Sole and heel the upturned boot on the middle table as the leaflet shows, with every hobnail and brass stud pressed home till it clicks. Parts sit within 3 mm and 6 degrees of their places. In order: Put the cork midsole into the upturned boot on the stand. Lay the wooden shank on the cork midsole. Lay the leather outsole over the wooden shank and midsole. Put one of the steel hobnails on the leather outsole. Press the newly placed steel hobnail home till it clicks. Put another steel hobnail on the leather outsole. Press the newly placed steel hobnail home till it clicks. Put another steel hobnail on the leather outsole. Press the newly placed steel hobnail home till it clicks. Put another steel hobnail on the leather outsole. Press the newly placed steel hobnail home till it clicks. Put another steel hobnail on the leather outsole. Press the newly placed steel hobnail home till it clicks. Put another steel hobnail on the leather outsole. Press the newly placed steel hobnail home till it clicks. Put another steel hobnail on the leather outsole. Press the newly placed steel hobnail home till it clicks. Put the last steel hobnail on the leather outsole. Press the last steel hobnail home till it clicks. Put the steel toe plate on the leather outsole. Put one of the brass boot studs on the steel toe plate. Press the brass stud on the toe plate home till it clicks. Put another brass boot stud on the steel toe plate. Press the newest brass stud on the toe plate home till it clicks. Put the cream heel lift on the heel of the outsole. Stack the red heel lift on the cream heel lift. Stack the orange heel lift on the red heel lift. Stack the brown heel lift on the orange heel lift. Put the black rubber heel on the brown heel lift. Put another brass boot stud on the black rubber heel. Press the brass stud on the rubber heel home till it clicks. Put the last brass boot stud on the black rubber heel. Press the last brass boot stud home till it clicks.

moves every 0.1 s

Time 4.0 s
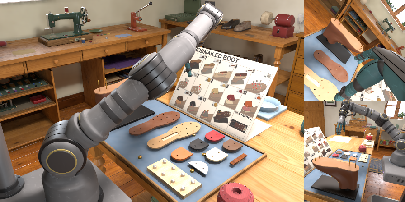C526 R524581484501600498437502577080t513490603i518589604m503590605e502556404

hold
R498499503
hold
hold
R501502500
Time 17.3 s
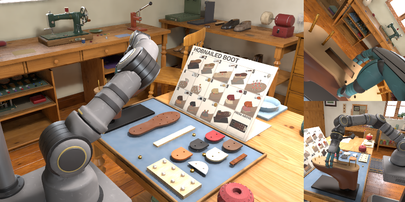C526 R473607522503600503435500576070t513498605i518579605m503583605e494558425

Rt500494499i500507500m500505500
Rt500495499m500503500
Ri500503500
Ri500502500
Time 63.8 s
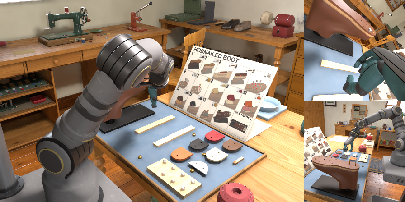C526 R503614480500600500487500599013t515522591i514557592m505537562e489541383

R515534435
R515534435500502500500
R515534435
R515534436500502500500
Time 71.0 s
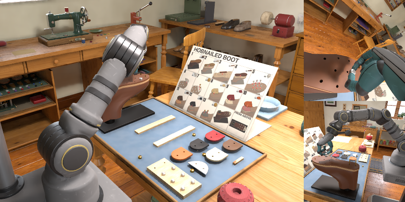C526 R483600531500600499491501600003t514526590i516547591m506538554e484550425

R487511538
R493510522
hold
hold
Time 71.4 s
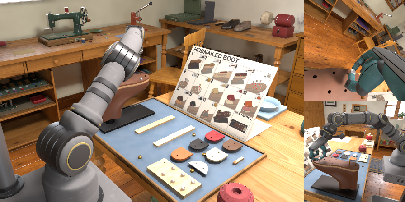C526 R480603539500600499491501600003t514526590i516547591m506538554e481557435

hold
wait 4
R501499498
hold
hold
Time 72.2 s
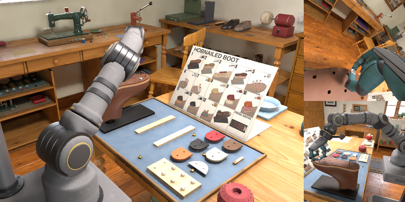C526 R480603539501600500491500600003t514526590i516547591m506538554e481557435

R501499499
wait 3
R500502499
R500504499
R500507499
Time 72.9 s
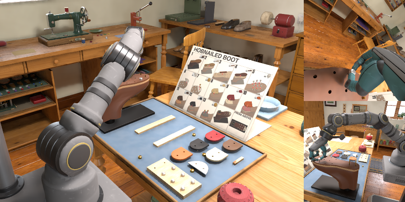C526 R480604539501600500491500600003t514526590i516547591m506538554e481557435

R501507499t500501500
R501506499i500499500
Rt500499500i500501500
Rt500499500
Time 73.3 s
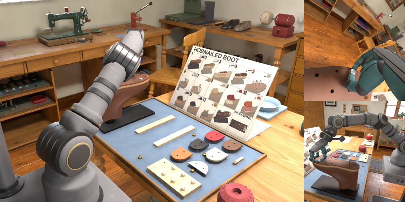C526 R480606539501600500491501600005t514525590i516548592m506538554e481557435

Rt500498499i500502499
Rt500497500i500502500
Rt500496500i500504500
Rt500498500i499505500m500500501
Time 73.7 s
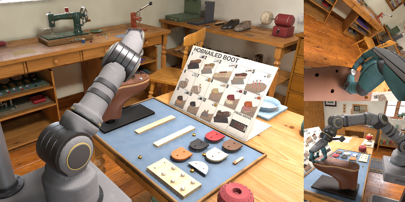C526 R480606539501600500491501600010t514522590i516551591m506538554e481557435

Rt500501500m500499504
Ri499503500m500500505
Rm500500505
Rm500500504
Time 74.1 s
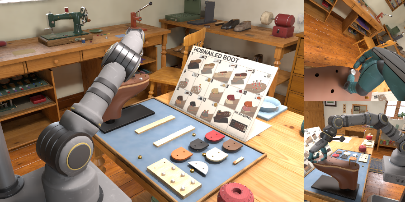C526 R480606539501600500491501600010t514523590i515555591m506537560e481557435

hold
Rm500499502
hold
R501498499
R501494499
R501489499t500503500i500498500
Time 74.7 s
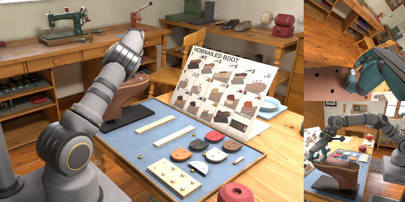C526 R480606539501600499491501600009t514523590i515555591m506536562e481557435

Rt500505500i500495500
R501493499
Ri501495500
R501498499i501495500
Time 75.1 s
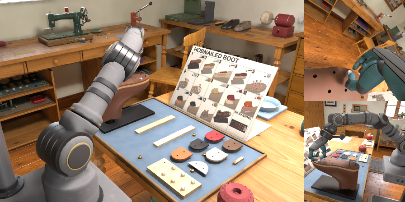C526 R480603539501600500491500600003t514528590i515550592m506536562e481557435

Ri501495500
Rt500501500i500495500
Rt500503500i500495500
Rt500504500
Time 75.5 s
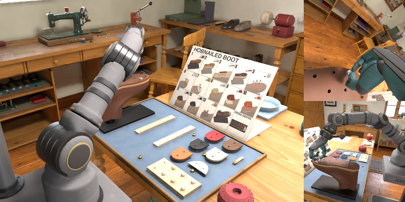C526 R481603539501600500491500600000t514529590i516544592m506536562e481557435

Rt500504500
R500500499t500504500
R500502499t500504500
R501505499t500504500
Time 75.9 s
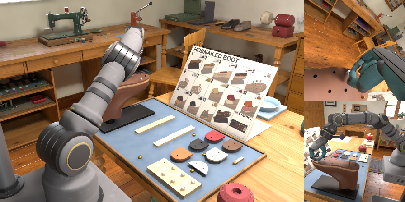C526 R480603539501600500491500600000t514533591i516543592m506536562e481557435

R501507499t501501499i501497498
R501508499t501502498m500500498
R501510499i501496498m500500497
R501512499t501503498
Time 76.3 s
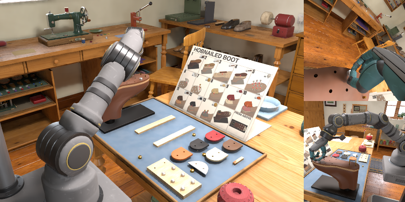C526 R480604539501600500491500600000t514534589i517542590m506536560e481557435

Ri500496499m500500497
Rm500500497
hold
Rm500500497
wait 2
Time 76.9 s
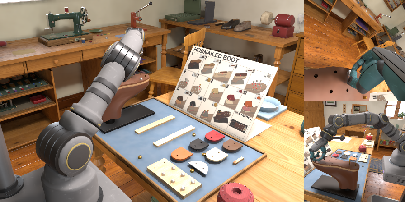C526 R480605539500600501491499600000t514533589i516542590m506536555e481557435

R501498499
R502488496500500500500t501503500m500501499
R506484482t501500501i500501501m500501501e507485481
R510482464t501493502i499510501m500500504e512473463
